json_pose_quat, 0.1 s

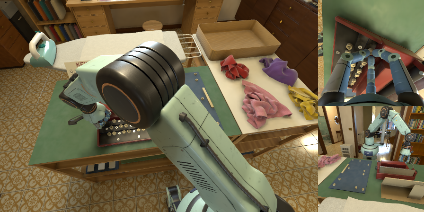R 403 424 901, 14 -1 -99, 99 -6 14, 8, tips 0 -12 147, 10 6 146, -10 6 147. Base. Head -8 56. Camera 43 200 1515, 55 -8 -83, -14 -99 0
{"arm": {"position": [0.403, 0.424, 0.901], "rotation": [0.052, 0.727, 0.683, 0.046], "gripper": 0.008, "thumb": [0.000, -0.012, 0.147], "index": [0.010, 0.006, 0.146], "middle": [-0.010, 0.006, 0.147]}, "base": [0.000, 0.000, 0.000], "head": [-0.138, 0.980]}

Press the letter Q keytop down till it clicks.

{"arm": {"position": [0.403, 0.424, 0.908], "rotation": [0.051, 0.717, 0.694, 0.047], "index": [0.011, 0.006, 0.147], "middle": [-0.011, 0.006, 0.147]}, "head": [-0.138, 0.978]}
